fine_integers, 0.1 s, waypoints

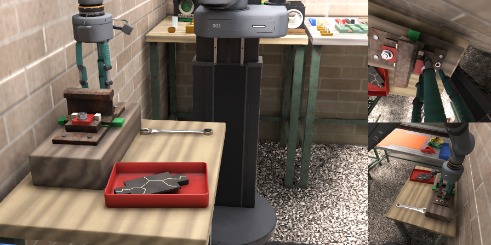R 470 -316 155, -1 0 -100, -49 -87 0, 52. Base. Camera 1583 81 521, -92 -14 -37, -14 99 -1
46996,-31597,15545,-30360,8003,104,5165,0,0,0

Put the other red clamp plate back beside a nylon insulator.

46937,-31787,15124,-30377,7934,88,4199,-1,-29,-1
